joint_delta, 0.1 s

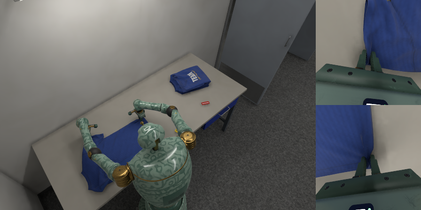R joints 92 17 -83 65 113 -108 -16, 620 -113 815, 0 -1 -100, 99 14 0, 14. L joints 81 23 -39 40 86 -121 -72, 675 343 814, 0 0 -100, -88 47 0, 14. Torso joints 218. Base. Camera -420 258 2342, 56 -30 -77, -50 -87 -3

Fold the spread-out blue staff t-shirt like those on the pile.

R498506498512500501506495 L492507502515505494506495 B500500500
